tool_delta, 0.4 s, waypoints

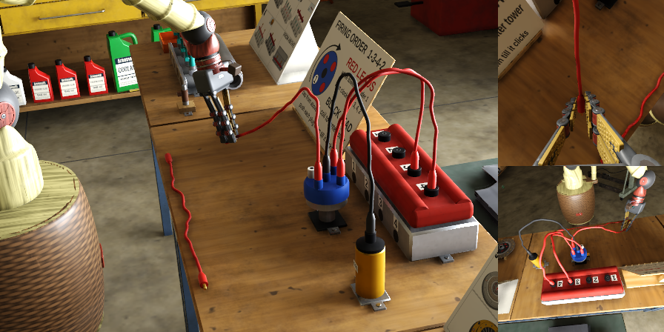R -103 859 1813, 22 96 -16, -59 0 -81, 16. Camera 951, -3 47 88, 100 6 0

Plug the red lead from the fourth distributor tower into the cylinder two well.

R624478474502553497484
